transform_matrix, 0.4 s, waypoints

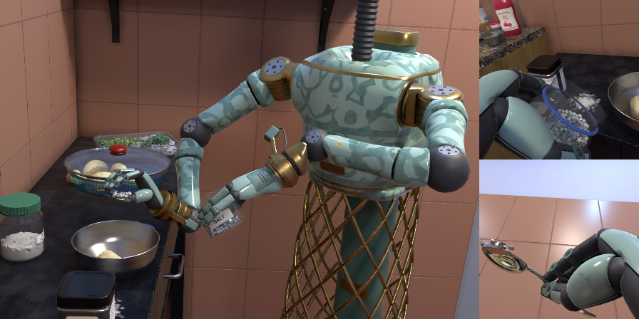R 495 -268 140, 99 -16 2, -7 -34 94, 0, tips 14 35 104, 18 45 106, 4 46 104. L 447 -33 154, 12 -57 -81, -99 -3 -12, 61, tips 13 -9 104, 18 -82 105, 3 -82 105. Camera 1154 561 559, -74 -59 -31, -63 77 6
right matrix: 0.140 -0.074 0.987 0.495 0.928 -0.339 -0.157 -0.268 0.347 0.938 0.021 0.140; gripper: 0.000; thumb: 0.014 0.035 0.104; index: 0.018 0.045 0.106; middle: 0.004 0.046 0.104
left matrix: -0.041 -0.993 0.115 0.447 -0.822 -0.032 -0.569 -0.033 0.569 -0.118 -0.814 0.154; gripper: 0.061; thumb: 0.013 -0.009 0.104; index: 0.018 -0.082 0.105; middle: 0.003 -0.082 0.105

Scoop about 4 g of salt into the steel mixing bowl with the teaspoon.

right matrix: 0.145 -0.074 0.987 0.494 0.926 -0.341 -0.162 -0.269 0.348 0.937 0.019 0.139; thumb: 0.016 0.045 0.100; index: 0.017 0.037 0.101; middle: 0.004 0.043 0.103
left matrix: -0.043 -0.993 0.112 0.446 -0.816 -0.030 -0.577 -0.034 0.576 -0.117 -0.809 0.155; gripper: 0.046; thumb: 0.016 -0.046 0.093; index: 0.017 -0.059 0.106; middle: 0.003 -0.067 0.104
